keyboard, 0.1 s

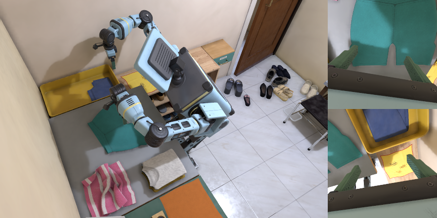R -306 1183 1271, 0 100 0, -38 0 93, 110. L -199 1219 863, 0 100 0, -38 0 92, 110. Base. Camera 1754, 3 80 60, 100 -4 0

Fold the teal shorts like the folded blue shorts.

L> a3 f7 s7 e4 x11
